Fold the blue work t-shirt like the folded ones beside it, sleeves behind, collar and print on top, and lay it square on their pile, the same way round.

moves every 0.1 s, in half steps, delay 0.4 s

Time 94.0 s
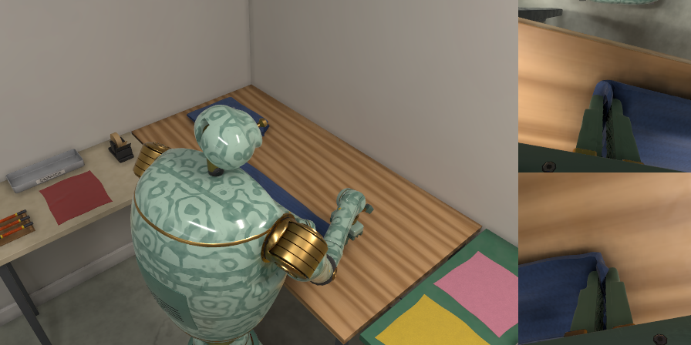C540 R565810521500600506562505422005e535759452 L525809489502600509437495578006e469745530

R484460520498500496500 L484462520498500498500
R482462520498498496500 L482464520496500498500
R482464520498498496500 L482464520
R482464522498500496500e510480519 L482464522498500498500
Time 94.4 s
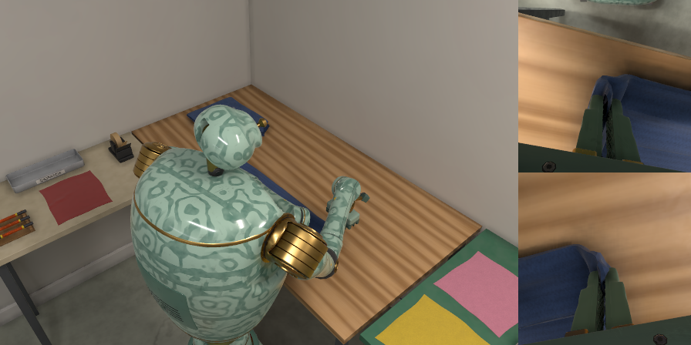C540 R562801525501600504562503422004e537756455 L522800493504600506437497578006e466741537

R482462522498500496500 L482464522496500498500
R482464522499500494500 L480466522496500498500
R479466525499500494500 L481464524498500498500
R479466525498500496500 L480466522498500498500
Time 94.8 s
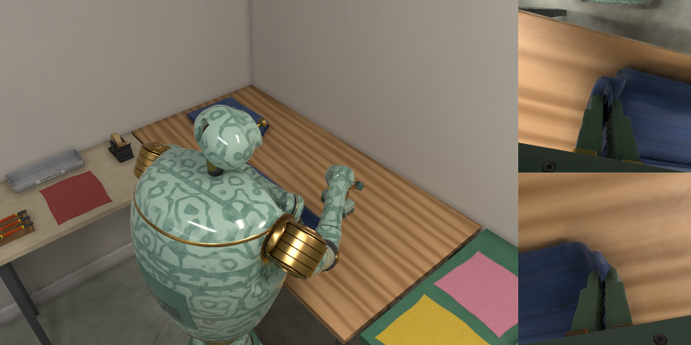C540 R558793530504600502563499422004e537753459 L518792497506600504437500578006e462737544

R479466525498500496500 L481466524496500498500
R481466524500500496500 L479468525496500498500
R479466527500498496500 L479466527498500498490
R479468527497498494500 L479468525498500498500
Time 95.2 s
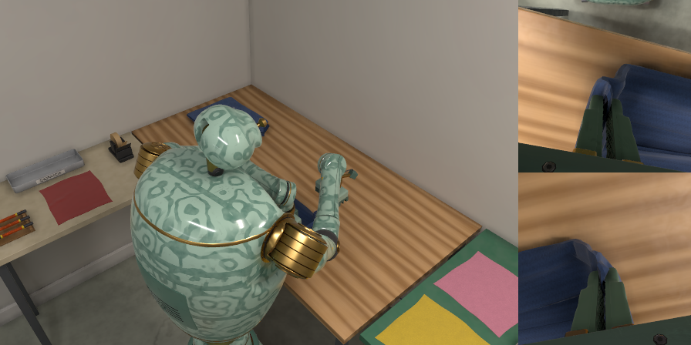C540 R554785535508600501562496422004e538749464 L514785503508600502438503578006e457732550

R482474520 L482474520496500498500
R486482516500500496500 L488482515
R493490509
L498496502
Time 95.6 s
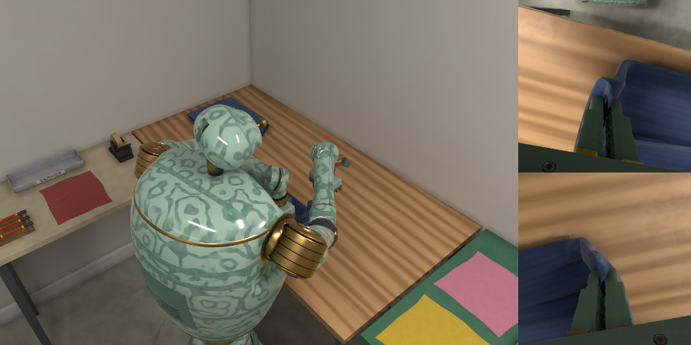C540 R550778540511599500563493422004e537743470 L509777508509600499438506578005e451728556

hold
hold
L500500498
hold
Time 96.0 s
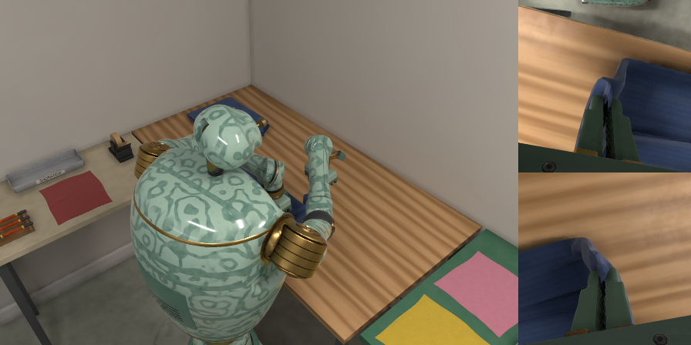C540 R547775543514599500562491422004e535739474 L507774511510599498438508578005e447725559

hold
L498502498
Le496510496
L500500498
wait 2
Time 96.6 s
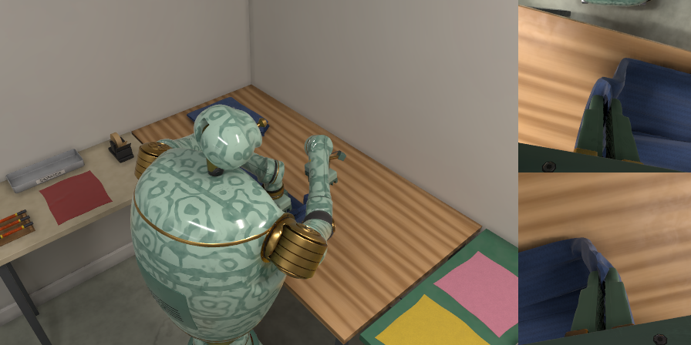C540 R548775543514599500562491422004e535739474 L507774511510600498438508578005e447725559

hold
hold
B501505500
B503514500
B505524500
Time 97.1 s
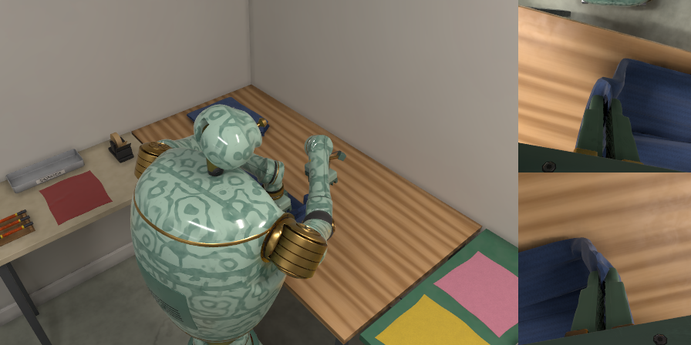C540 R548775543514599500562491422004e535739474 L507775511510600498438508578005e447726559

B507534500
B508542500
B509549499
B511555499
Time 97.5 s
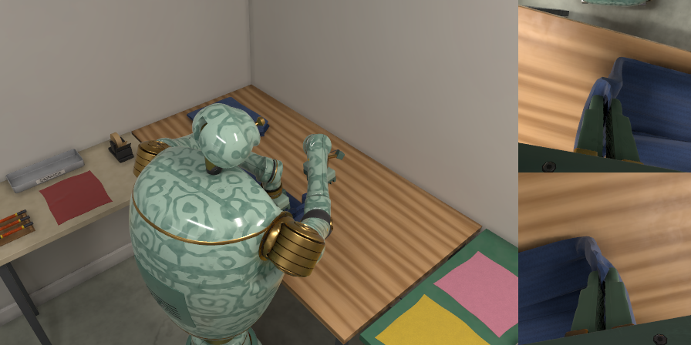C540 R545775546513599500562492422004e533739476 L505774513509600498438507578005e445726561

B512558500
B512561500
B512562499
B512559499
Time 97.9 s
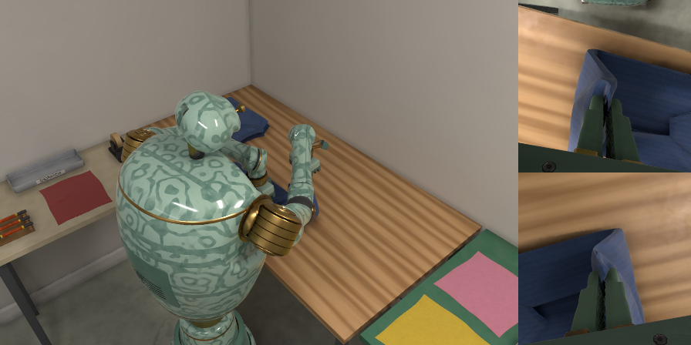C540 R533775561514599500562491422004e522739490 L493775529510600498438508578005e434726575

B511555500
B510551500
B509544500
B507536500
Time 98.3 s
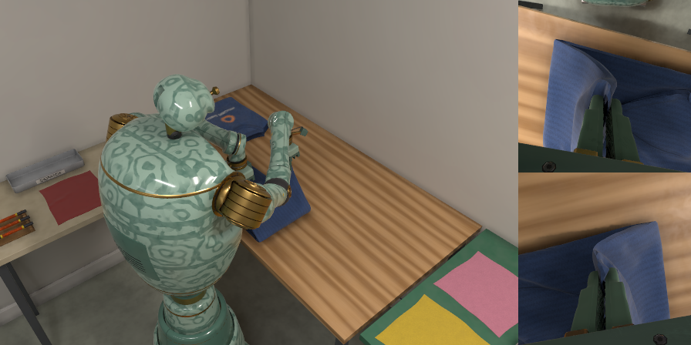C540 R516775583514599500562491422004e506739510 L476775550510599498438508578005e418726595

B505526500
B503516500
L502498496 B502507500
hold
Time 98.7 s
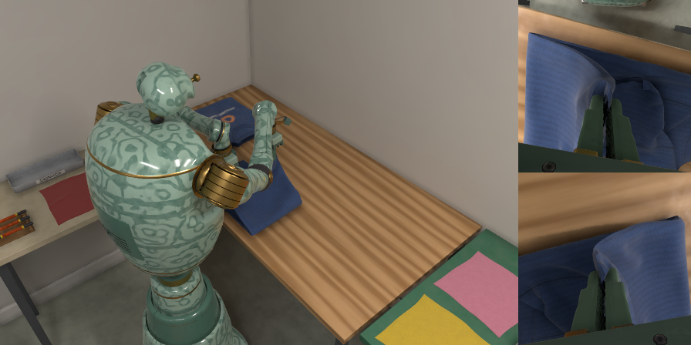C540 R503775599514599499562491422004e492739528 L463775567510599498438508578005e404726613

hold
hold
hold
hold
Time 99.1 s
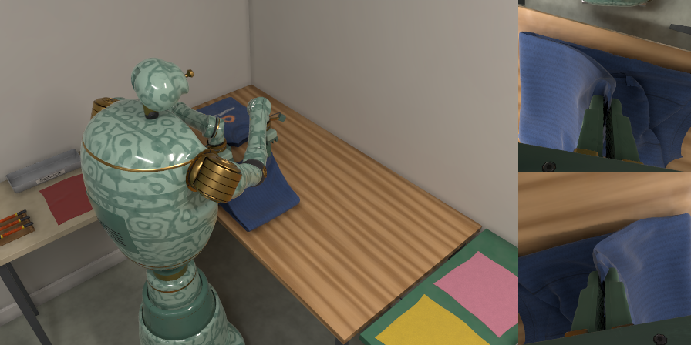C540 R500775604514599500562491422004e487739534 L459774571510599498438508578005e399726619

R502500498
R503498494 L502500496500502500500 B501500503
R507498487500502500500 L505500491 B502501506
R510500483500504500500 L507498487500504500500 B502501509
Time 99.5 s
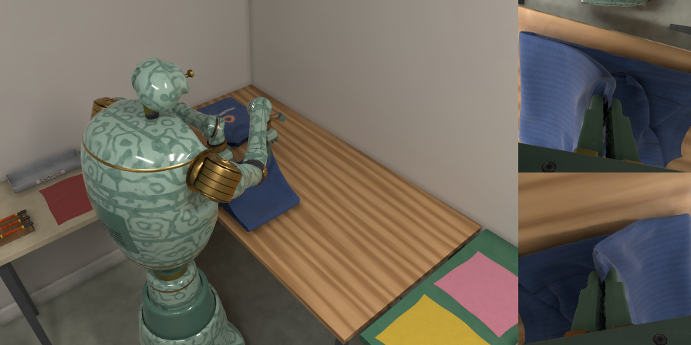C540 R500775604514599500562491422004e487739534 L459774571510600498438508578005e399726619

R514500478500506500500 L508498483500506500500 B503501512
R517498472498506500500 L510498479500506500500 B504502515
R521500468498506500500 L512500479500506500500 B505502517
R522500465500508500500 L513500476498508498500 B506502519
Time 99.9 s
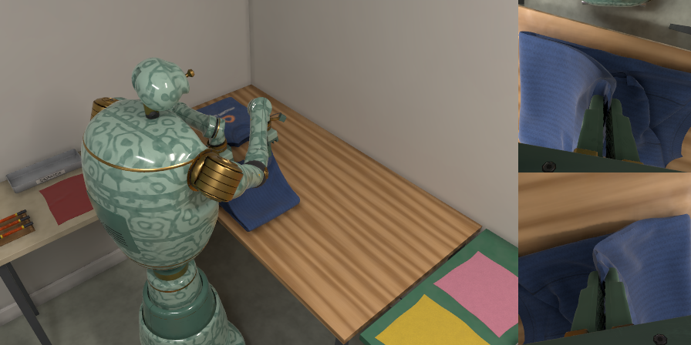C540 R500775604514599500562491422004e488740534 L459775571510600498438508578005e399726619

R526500461500510500500 L515500472498508498500 B506503521
R526498459498510500500 L515498472500508500500 B506503522
R523498457498508500500 L515498472500508500500 B506502522
R525500457498508500500 L515498470500510500500 B507502522
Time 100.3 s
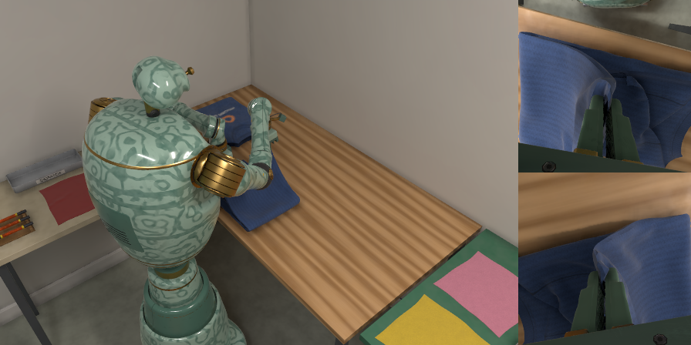C540 R500775603514599500562491422004e492743535 L459775571509600498438507578005e399726619

R526500459498508500500 L517500470500510500500 B507503522
R524498463500508500500 L515500474500508500500e525508485 B506503521
R522498463500508500500 L511498475500508498500e521508486 B505502520
R520498464498508500500 L511498475500508498500e519506488 B505502519
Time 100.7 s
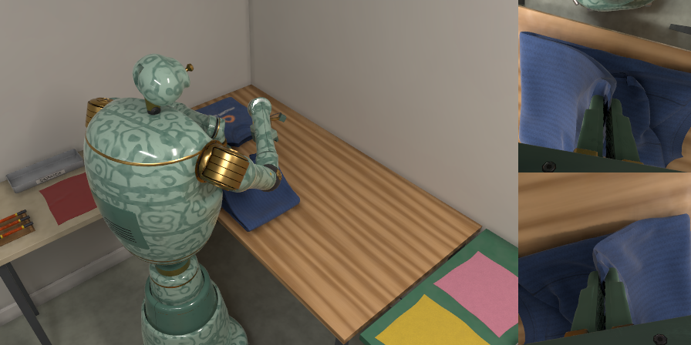C540 R500775603514599500562491422004e499746536 L460775571510600498438508578005e399726618

R519500470498508500500 L512500479500506500500e519502490 B505502516
R515500476 L508500485500504500500e517502490 B504502514
R512500481500504500500 L507498487500504500500 B503501511
R508498485 L505498487 B502501507
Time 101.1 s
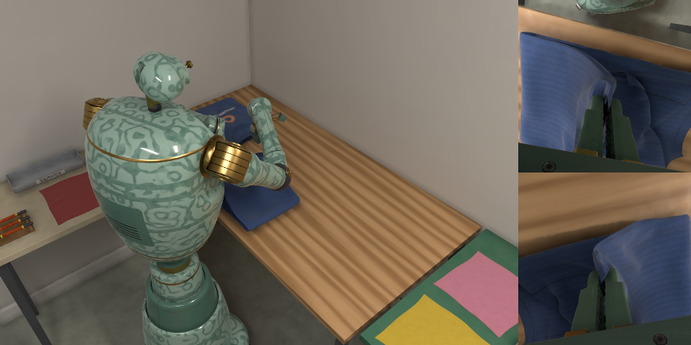C540 R500775603514599500562491422004e508747538 L459774571510599498439508578005e398727617

R507498489500502500500 L503500492500502500500 B501501504
hold
hold
hold
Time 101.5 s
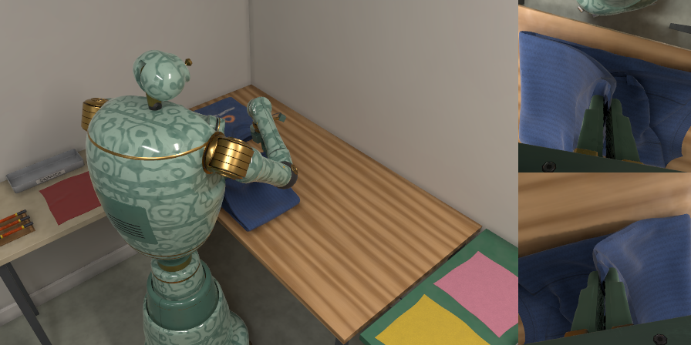C540 R500775604514599500562491422004e513746539 L459774571510600498438508578005e397728616

hold
hold
hold
R494504505 L494504505
R489510511500500498500 L489510513498500498500
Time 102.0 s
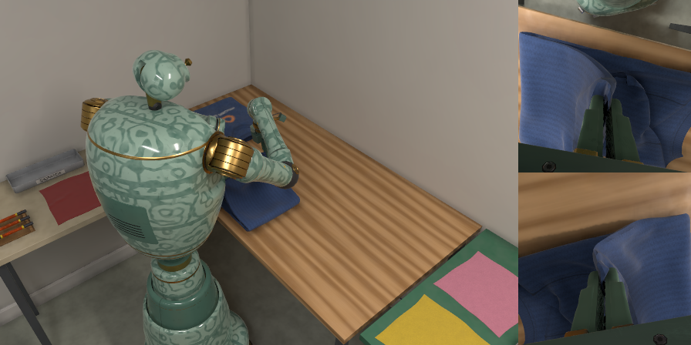C540 R500775603514599500562491422004e514746539 L459775571510600498438508578005e397728616

R482516520500500496500 L482518520
R477520527497498494500 L479522527498498496500
R475524529 L477524527496498496500
R477524527500500496500 L477524527496500496500
R479524527499500494500 L479524527498500496500
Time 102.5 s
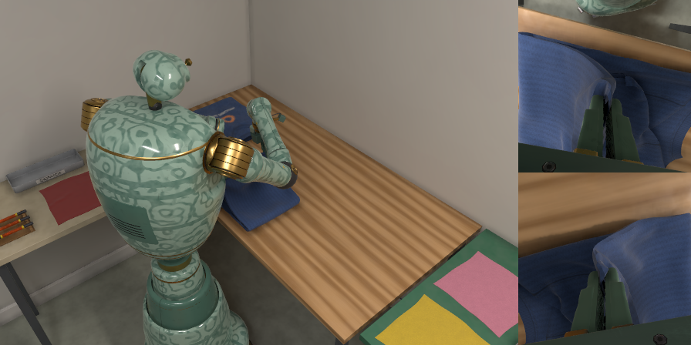C540 R499776605514599500562491422004e512747540 L459776572510599497438508578005e395729616

R477524527 L479526527498498496500
R477524527500498496500 L479526527496498496500
R479526527497500494500 L479526527496500496500
R481526526497500494500 L479526527495500494500
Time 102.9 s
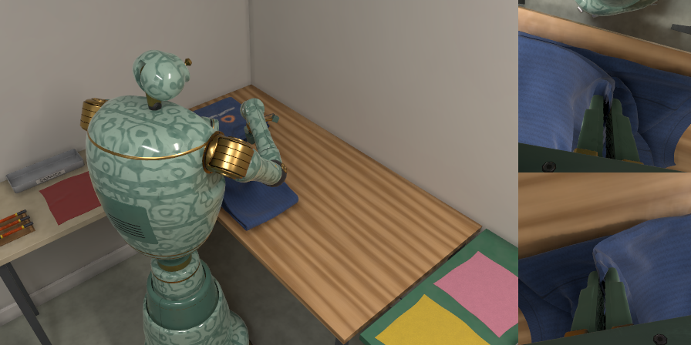C540 R494781610517599498562488422004e503748545 L454781578512599495438512578005e385733617

R481526526497500494500 L479528525495500494500e453522489
R479528525496500496500 L481528524496500496500
R481528524496500496500 L481528524496500496500
R481528524496500496500 L481528524496500496500
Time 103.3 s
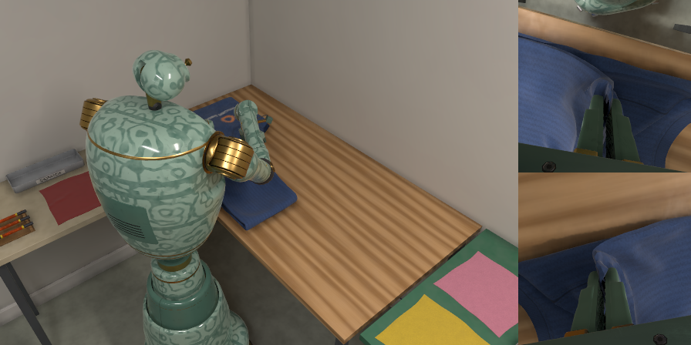C540 R490787616520598496562484423004e493749549 L449787584515599492438515577005e375737617

R481526524497500494500 L480528522495500494500
R484522520498500496500 L484524518
R489516513 L489516513498500498500
R495508507500498498500 L495508507
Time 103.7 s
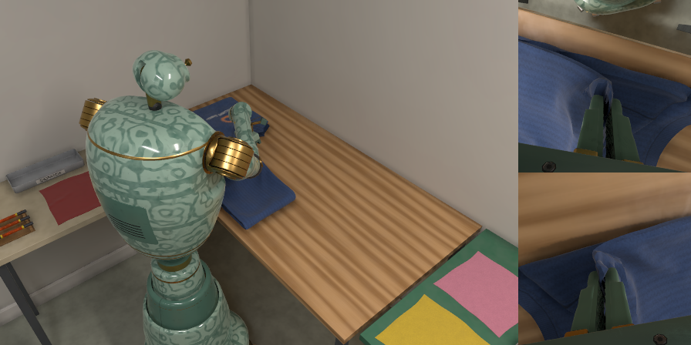C540 R485793622523597492561479424004e483746555 L445793589518598488439520576005e365740615

hold
hold
hold
hold
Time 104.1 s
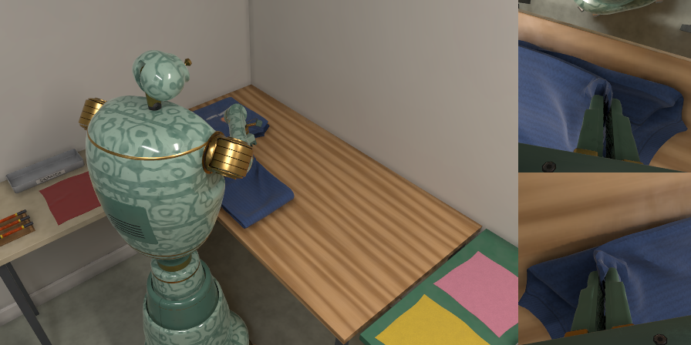C540 R482798626526596490560476424004e476740560 L441798594520597486439524576005e359742613

hold
L500498500
hold
L500498500
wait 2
R502498496500502500500 B500500501
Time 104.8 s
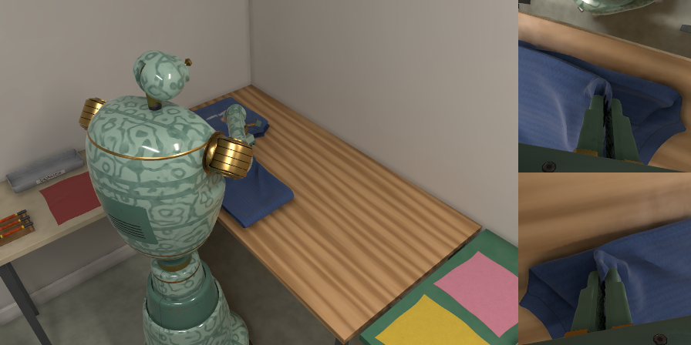C540 R482799626526596490561476425004e475740560 L441798594520597486439524576005e359742613

R505498493 L504500496 B501500503
R509500489500502500500 L507500491500502498500 B502501506
R512500485500504500500 L509500489500504498500 B503501509
R516500480 L509498487498504500500 B504501511
R519500476498506500500e528518483 L512498485498506500500 B505502514
R523500471498508500500e532518480 L516498482500508500500 B506502517
